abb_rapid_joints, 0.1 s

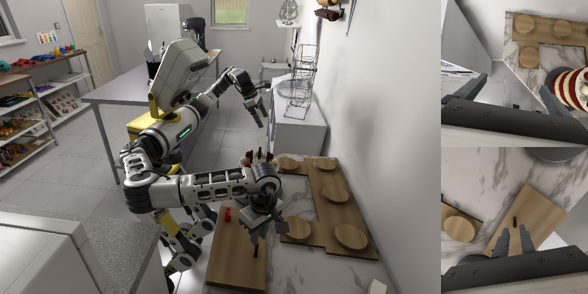R joints 112 45 -103 74 104 -96 -121, 522 -298 112, 0 0 -100, -50 -86 0, 22. L joints 151 68 -115 130 -80 88 64, 374 261 198, 50 4 -87, 9 -100 0, 110. Torso joints 310. Base. Camera 602 -732 676, -35 77 -53, 91 41 0
T_ROB_R: MoveAbsJ [111.9,44.6,-103.4,74.1,104.2,-96.2,-121.3], vmax, fine, tool0;
T_ROB_R: g_MoveTo 21.8;
T_ROB_L: MoveAbsJ [150.7,67.5,-114.7,130.2,-80.1,88.0,64.3], vmax, fine, tool0;
T_ROB_L: g_MoveTo 110.0;
Set_torso [309.9];
Set_base [0.0,0.0,0.0];

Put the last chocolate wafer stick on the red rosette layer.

T_ROB_R: MoveAbsJ [110.0,45.5,-103.5,75.9,103.2,-94.2,-120.5], vmax, fine, tool0;
